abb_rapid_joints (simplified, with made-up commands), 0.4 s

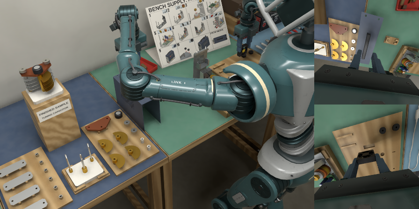R joints 86 51 -88 104 -92 89 -128, 458 -233 117, 0 1 -100, 0 -100 -1, 49. L joints 100 54 -85 85 95 -103 32, 501 330 242, 0 0 -100, 0 -100 0, 30. Torso joints 441. Base. Camera -458 839 1001, 63 -40 -67, -57 -82 -4
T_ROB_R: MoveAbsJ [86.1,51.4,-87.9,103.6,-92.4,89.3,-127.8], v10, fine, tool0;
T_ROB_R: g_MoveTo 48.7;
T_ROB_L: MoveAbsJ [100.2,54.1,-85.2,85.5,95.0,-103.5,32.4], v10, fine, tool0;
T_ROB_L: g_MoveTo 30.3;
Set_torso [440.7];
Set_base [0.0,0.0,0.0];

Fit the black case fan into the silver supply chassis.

T_ROB_R: MoveAbsJ [90.3,43.2,-85.1,103.0,-88.4,94.7,-120.0], v200, fine, tool0;
T_ROB_R: g_MoveTo 38.7;
